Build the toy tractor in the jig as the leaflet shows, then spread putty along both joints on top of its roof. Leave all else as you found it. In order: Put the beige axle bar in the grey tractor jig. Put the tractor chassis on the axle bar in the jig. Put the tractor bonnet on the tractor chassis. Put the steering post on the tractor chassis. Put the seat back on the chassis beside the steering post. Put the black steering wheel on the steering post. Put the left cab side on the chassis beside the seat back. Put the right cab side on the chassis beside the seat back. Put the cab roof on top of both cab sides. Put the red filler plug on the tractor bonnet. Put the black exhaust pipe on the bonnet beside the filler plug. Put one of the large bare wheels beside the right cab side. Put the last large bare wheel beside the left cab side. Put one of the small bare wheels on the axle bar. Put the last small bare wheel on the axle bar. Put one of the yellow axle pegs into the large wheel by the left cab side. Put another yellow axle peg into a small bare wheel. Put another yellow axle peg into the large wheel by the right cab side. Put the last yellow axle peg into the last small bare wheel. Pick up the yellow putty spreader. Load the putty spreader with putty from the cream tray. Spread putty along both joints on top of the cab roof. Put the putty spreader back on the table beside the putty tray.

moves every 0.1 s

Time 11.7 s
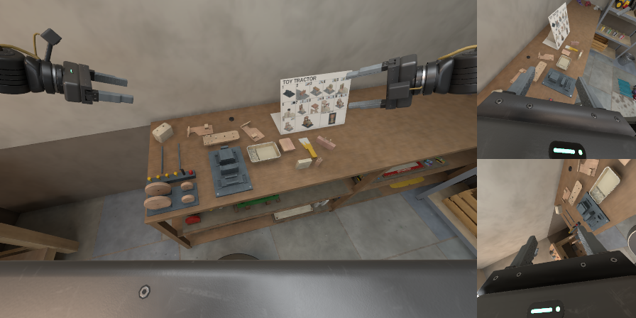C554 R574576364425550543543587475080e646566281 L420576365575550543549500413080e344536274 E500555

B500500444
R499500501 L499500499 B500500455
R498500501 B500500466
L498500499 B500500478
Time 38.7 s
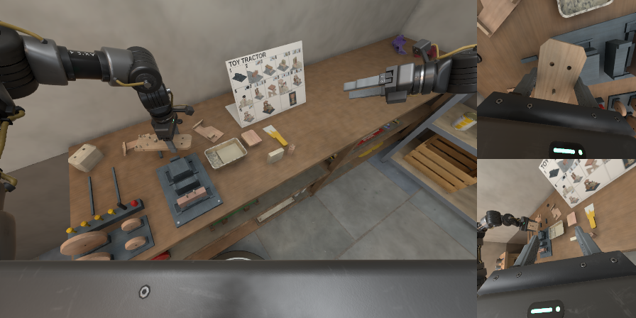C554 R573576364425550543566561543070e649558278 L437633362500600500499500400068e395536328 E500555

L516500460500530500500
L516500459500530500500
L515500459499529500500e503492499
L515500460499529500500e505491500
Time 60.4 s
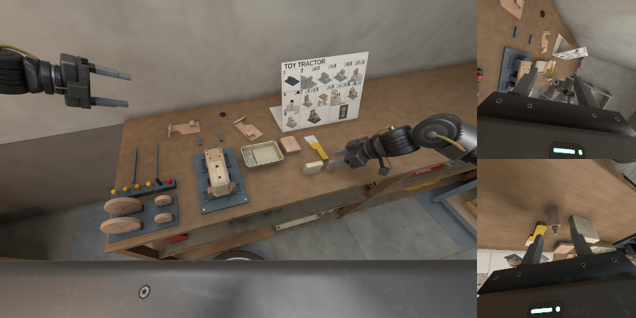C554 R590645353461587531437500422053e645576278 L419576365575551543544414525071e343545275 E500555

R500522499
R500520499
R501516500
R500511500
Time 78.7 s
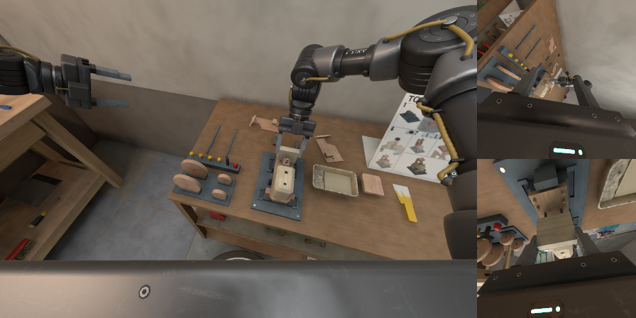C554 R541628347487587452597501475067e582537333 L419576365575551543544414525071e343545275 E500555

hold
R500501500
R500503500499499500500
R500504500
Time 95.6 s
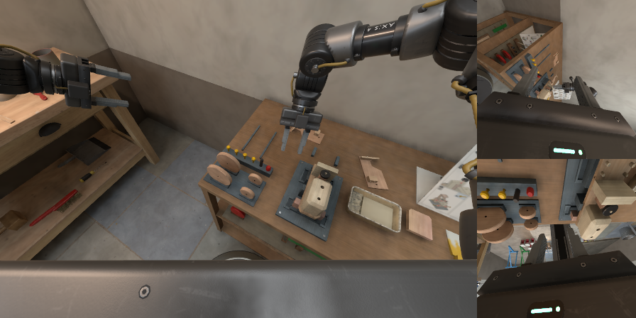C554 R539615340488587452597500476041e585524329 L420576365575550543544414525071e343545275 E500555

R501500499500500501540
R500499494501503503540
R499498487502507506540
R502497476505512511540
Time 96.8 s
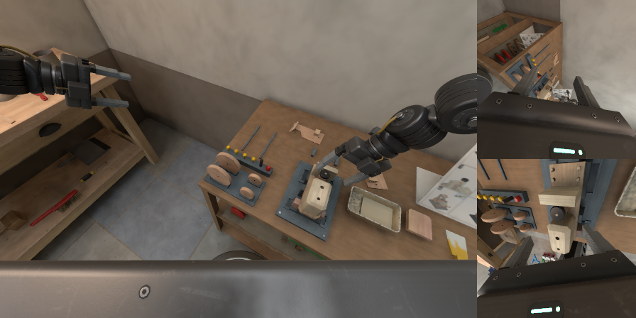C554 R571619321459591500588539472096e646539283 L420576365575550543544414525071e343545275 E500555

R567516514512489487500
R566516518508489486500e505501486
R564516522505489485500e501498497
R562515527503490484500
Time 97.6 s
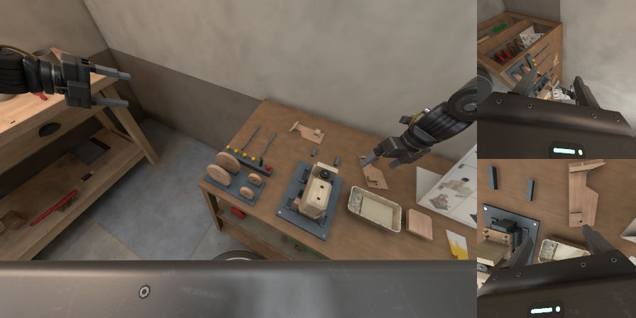C554 R621633339494600504600506500096e645541284 L420576365575551543544414525071e343545275 E500555

R545524542493502490500
R537527544494507494500
R528529542495510498500e466530549
R517526532498510501500
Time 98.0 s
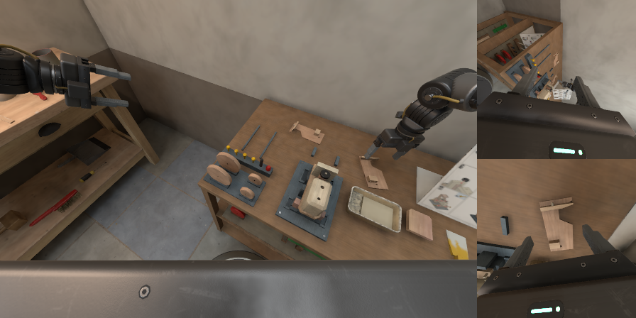C554 R635642353502600496600498495096e633547303 L420576365575551543544414525071e343545275 E500555

R508523521500507502500
R502516511501504501500
R500514504
R499508501
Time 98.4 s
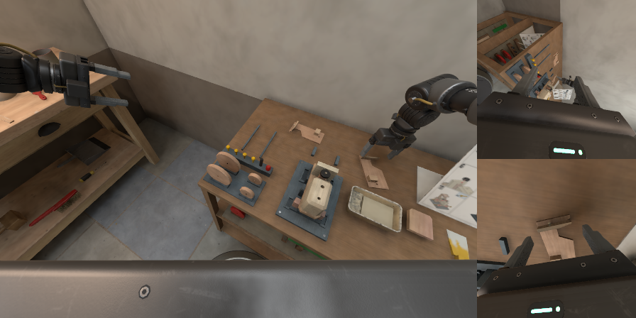C554 R639650361499600495599500486096e627554310 L420575365575551543544414525071e343545275 E500555

R500504501500500500500
hold
hold
R499499500
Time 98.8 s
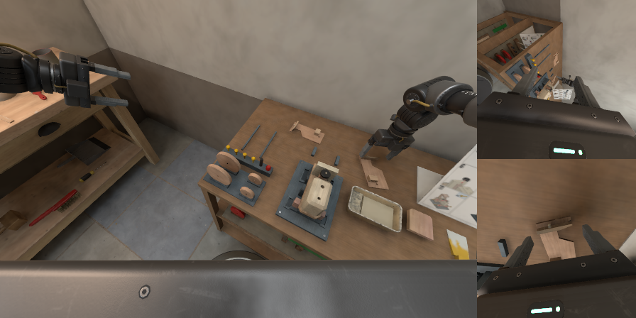C554 R639651361499600495599500486096e626555310 L420575365575551543544414525071e343545275 E500555

R498502500
R497508500
R497512499
R498513500
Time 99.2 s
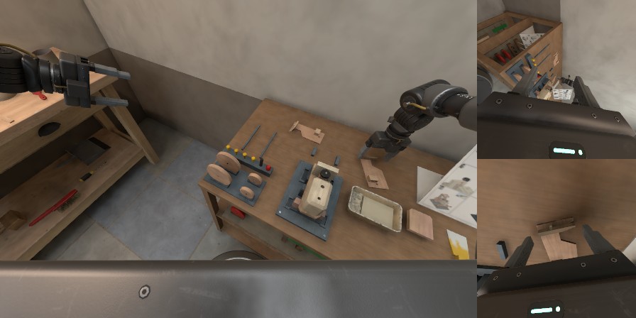C554 R638654361499600495599500486096e626556310 L420575365575551543544414525071e343545275 E500555

R499511500
R500508500
hold
hold
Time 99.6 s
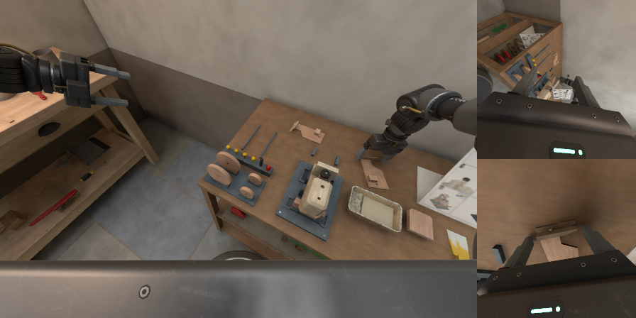C554 R638657361499600495599500486096e625559311 L420575365575551543544414525071e343545275 E500555

R500500500500500500464
hold
hold
hold
hold
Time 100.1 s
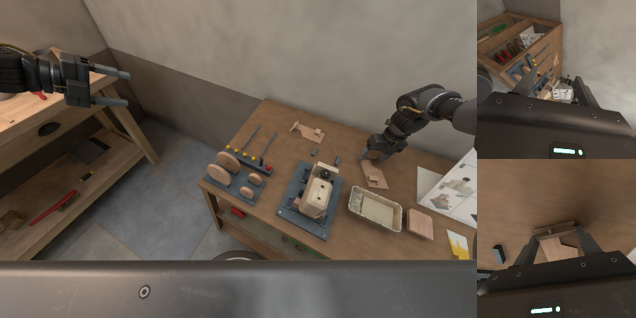C554 R638657361499600495599500486072e625559311 L420575365575551543544414525071e343545275 E500555

hold
R500496499
R500490499
R501484498501502500500
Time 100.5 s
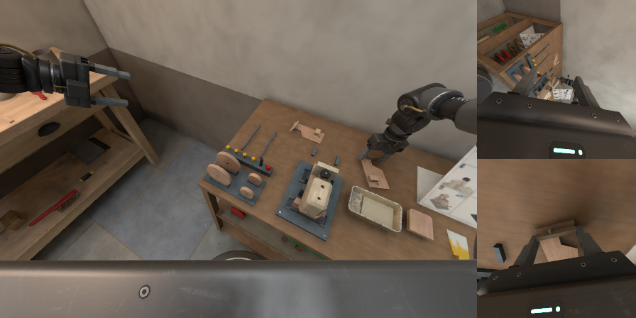C554 R638656360499600495599500486072e626558310 L420575365575551543544414525071e343545275 E500555

R502480495501504500500
R506477485501510500500
R509472474503517500500
R511470466504524500500
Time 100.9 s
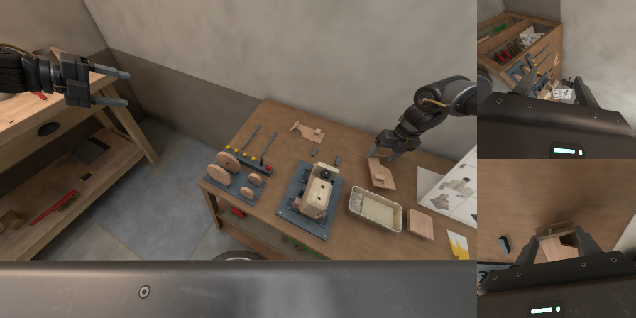C554 R640647355499600497596500473072e635551301 L420575364575551543544414525071e343545275 E500555

R509471464506528501500
R507476467506529503500
R504482472506529504500
R502486476506529505500
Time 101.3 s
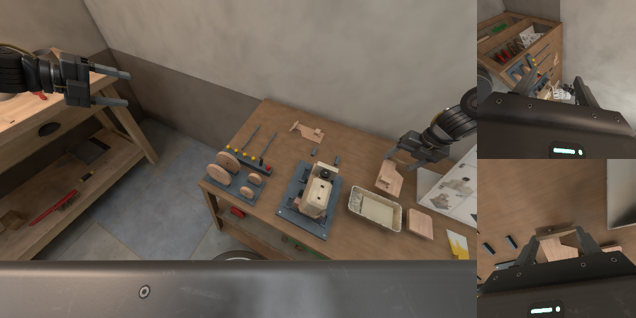C554 R643636342497600507578507438072e648549280 L420575365575550543544414525071e343545275 E500555

R501490479506529505500
R500492481506530506500
R498495484505530507500
R497498488505530508500
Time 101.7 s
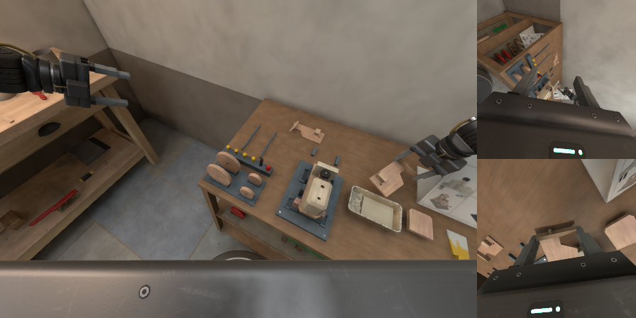C554 R643633335495598517545518413072e653551264 L420575365575551543544414525071e343545275 E500555

R497500492505529508500
R497503493504529509500
R496504496503528509500
R495506499502529510500
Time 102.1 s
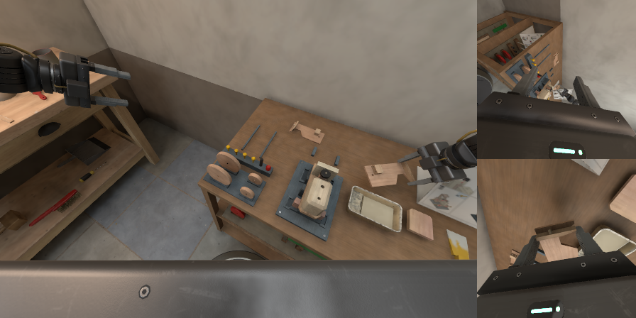C554 R642634332492597525510526404072e655553255 L420575365575551543544414525071e343545275 E500555

R495507501501529510500
R494509504500529510500e500499498
R494510507500529509500e500499505
R494512511499530509500e498500510
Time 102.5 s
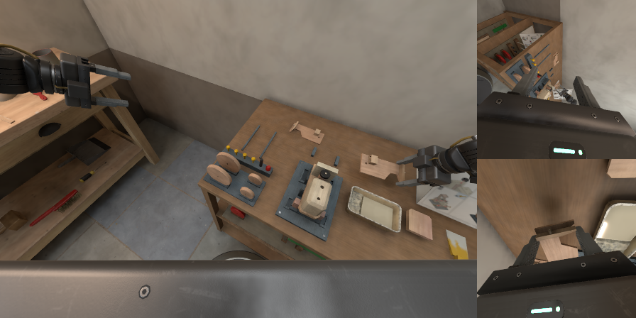C554 R639638333491595530463525410072e655554255 L420576365575551543544414525071e343545275 E500555

R495513513498530509500e498502516
R495514515496529509500e497500522
R494513519495529509500
R495514521494529508500
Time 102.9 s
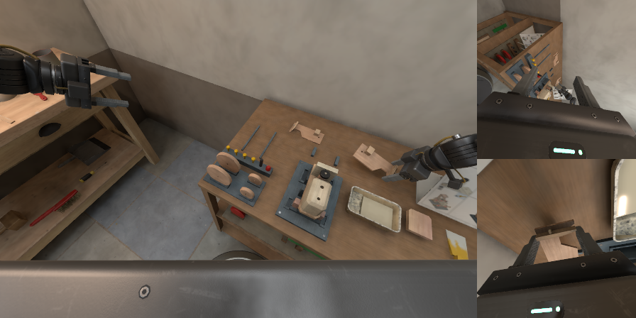C554 R637644339491595529427514433072e654554263 L420576365575551543544414525071e343545275 E500555

R495514523493529506500
R496513525492528505500
R496513527490528504500
R497512529489527502500
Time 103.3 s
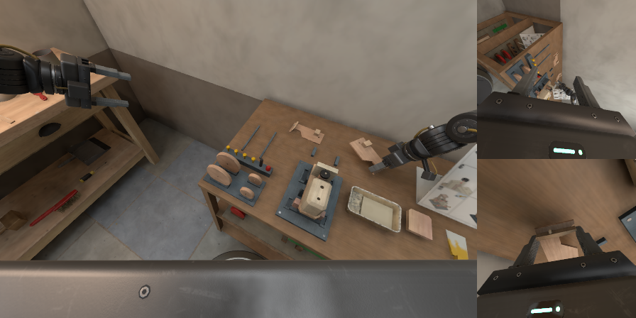C554 R636649349493598521406501466072e648556280 L420576365575551543544414525071e343545275 E500555

R497510531488527499500
R498508527489523498500
R498505519491516498500
R500506510495509498500
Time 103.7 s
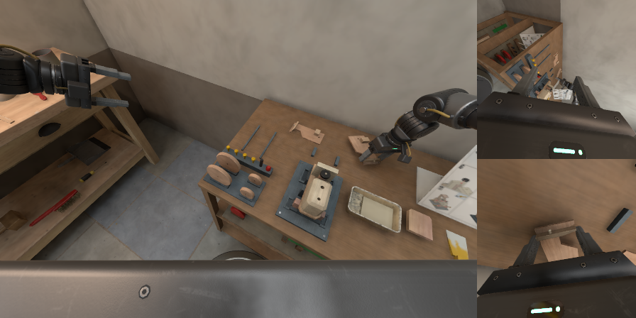C554 R635653360499600507400499497072e636558299 L420576364575551543544414525071e343545275 E500555

R500508504498504499500
R501509500
Re499499502
hold
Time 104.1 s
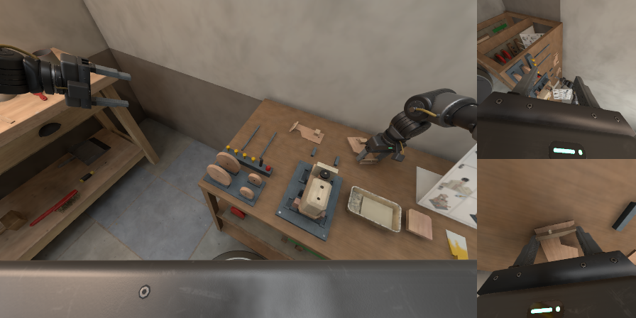C554 R635656361500600505400500500072e633560302 L420576365575551543544414525071e343545275 E500555

hold
hold
R500500500
R500502500
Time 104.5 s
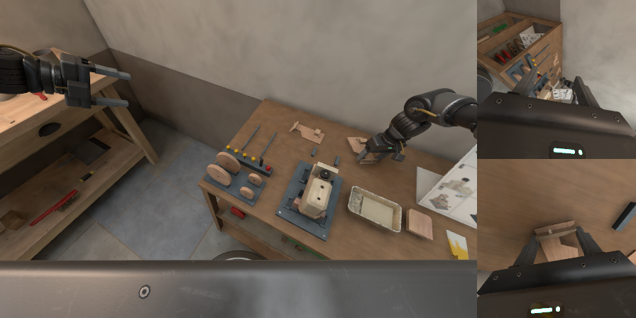C554 R635656361500600505400500500072e633559302 L420576365575551543544414525071e343545275 E500555

R500505500
R501506500
R501506500
R501504500
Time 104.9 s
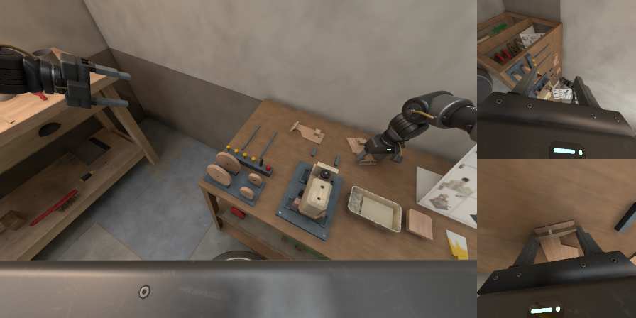C554 R635658361500600505400500500072e633560303 L420576365575550543544414525071e343545275 E500555

R500500500
hold
hold
hold
hold
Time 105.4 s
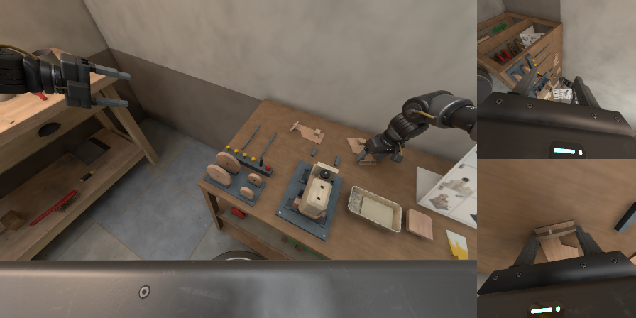C554 R635658361500600505400500500072e633560303 L420576365575551543544414525071e343545275 E500555

hold
R500500499500500500513
hold
hold
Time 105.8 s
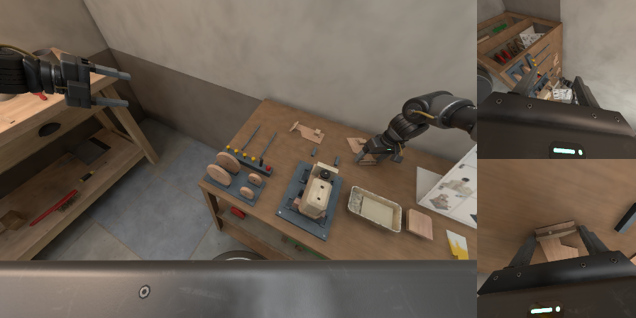C554 R635658361500600505400500500085e633560303 L420576365575551543544414525071e343545275 E500555

hold
R500497500
R500491500
R500485500
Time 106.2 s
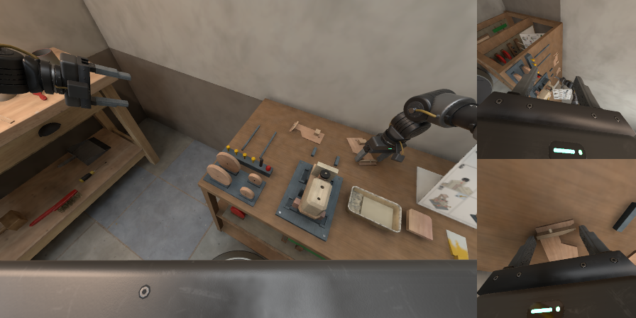C554 R635655361500600505400500500085e633560302 L420576365575551543544414525071e343545275 E500555

R499481499501499500500
R498483497504496501500
R496488494509491502500
R494495490514485503500
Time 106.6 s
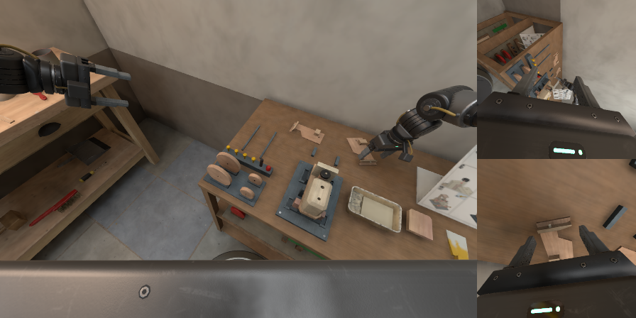C554 R634650360499599511400499494085e639556296 L420576365575551543544414525071e343545275 E500555

R493497488517481502500
R492497487518479500500
R491496488519477497500
R492495490519476494500
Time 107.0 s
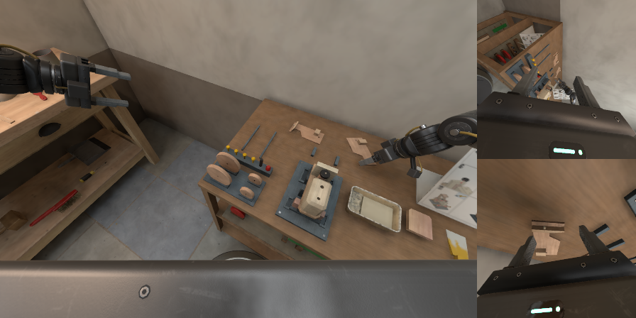C554 R630648355492593536407507463085e649557278 L420576365575551543544414525071e343545275 E500555

R494496491518476492500
R495496491516476490512
R496496492514477488500
R497496494513477486500
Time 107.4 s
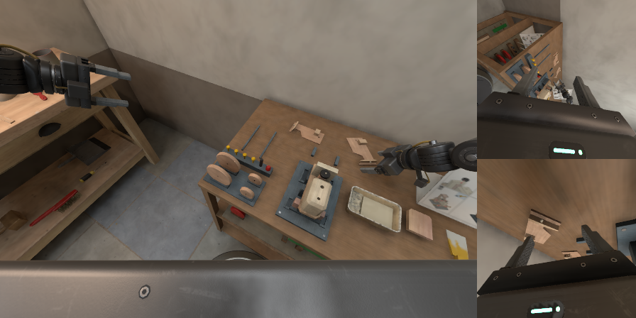C554 R628647352491585552427530439097e653558265 L420576365575551543544414525071e343545275 E500555

R497497495513477485500
R498497496512477483500
R499496496511477482500
R499496498510478481500
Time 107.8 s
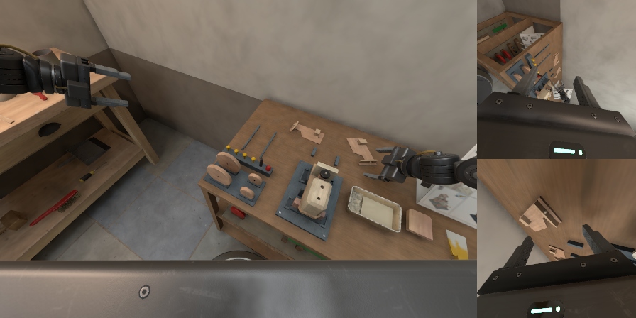C554 R628645350492577563459555427097e655558258 L420576365575551543544414525071e343545275 E500555

R500496499509479481500
R500496500509479480500
R501496500508479479500
R502497500507480479500
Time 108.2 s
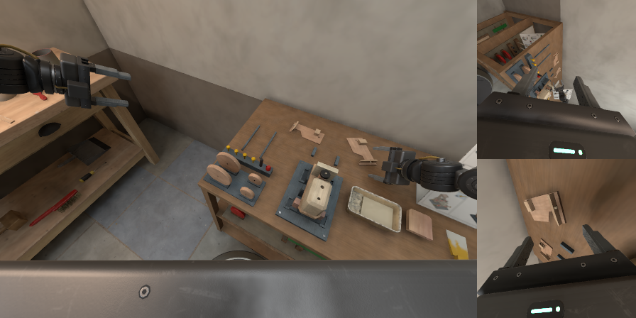C554 R628644350494572569499569428097e655558254 L420576365575551543544414525071e343545275 E500555

R502497502507480479500
R502497503507480478500
R502497504507480477500
R503497504506480477500
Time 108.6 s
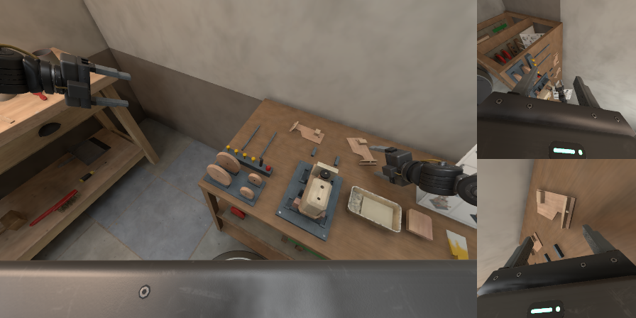C554 R629642351496567574539570440097e655559253 L420576365575551543544414525071e343545275 E500555

R504497505506481477500
R504498506506482477500
R504499507506482476500
R505500508506482476500
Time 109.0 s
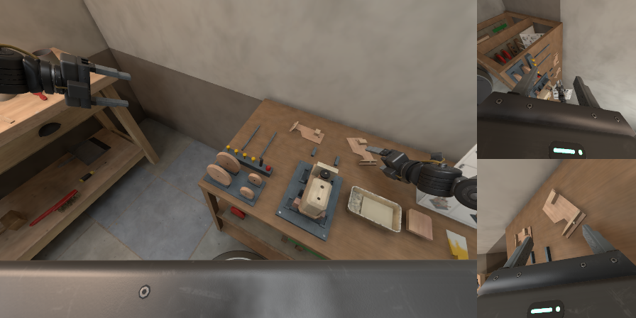C554 R631642354497562579573555460097e655559254 L420576365575551543544414525071e343545275 E500555

R505501508507483475500e500500508
R505502508507483475500
R506502510507484475500
R506506509507485476500
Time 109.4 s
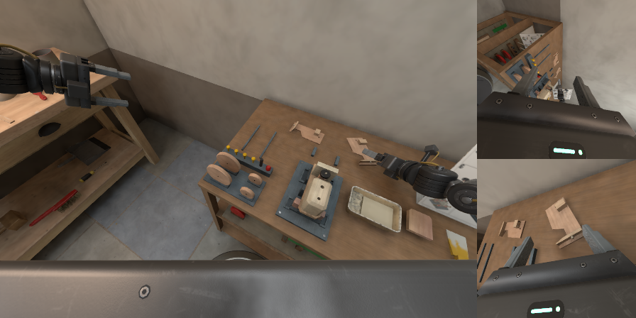C554 R633643357499555583595528483097e655560257 L420576365575551543544414525071e343545275 E500555

R506507510508486476500
R505507509507488479500
R504508507506492484500e496512510
R502508504504495490500e497511507
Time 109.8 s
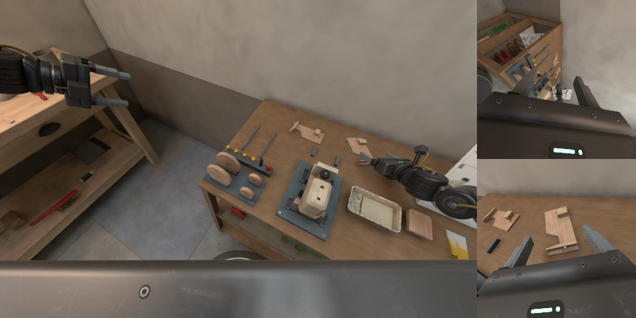C554 R635646360500548588600503499097e653564262 L420576365575551543544414525071e343545275 E500555

R501511501
R500510501
R500507500
hold
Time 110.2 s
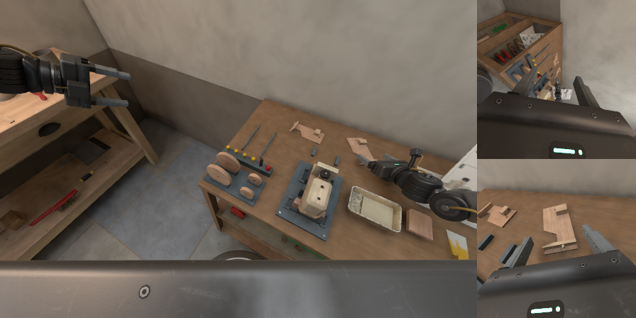C554 R635649361500547588600500500097e652567264 L420576365575551543544414525071e343545275 E500555

hold
hold
R500505501
R499510501
R499513501
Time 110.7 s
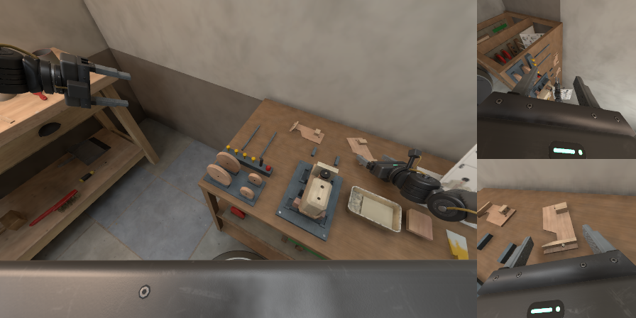C554 R635651361499547588600500500097e652568266 L420576365575551543544414525071e343545275 E500555

R500513500
R500510500
R500506500500500499500
hold
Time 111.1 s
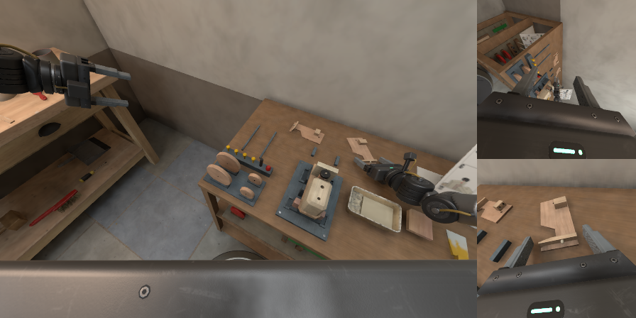C554 R635655361500547588600500500097e650571268 L420576365575551543544414525071e343545275 E500555

R500501500500500500464
hold
hold
hold
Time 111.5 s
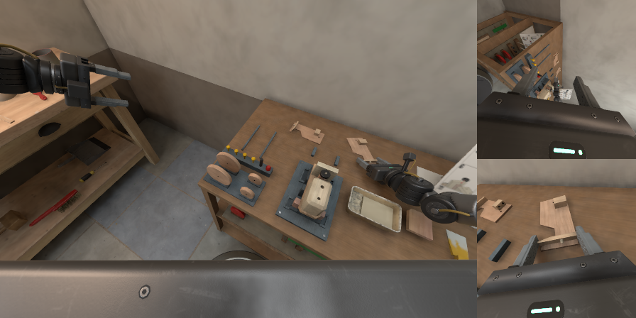C554 R635655361500547588600500500072e650571268 L420576365575551543544414525071e343545275 E500555

hold
hold
R500498500
R500492500
R500483500
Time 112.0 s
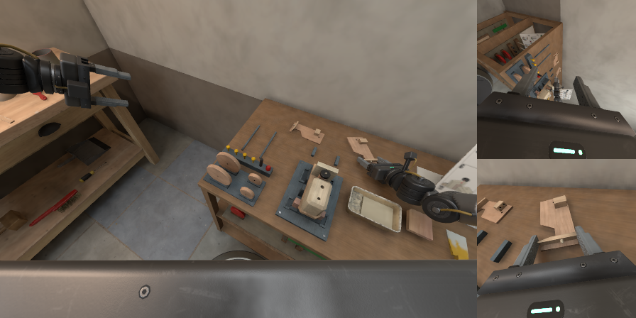C554 R635654361500547588600500500072e651570267 L420576365575551543544414525071e343545275 E500555

R500470499
R500459499
R498451499499500498500
R495449497496499496500
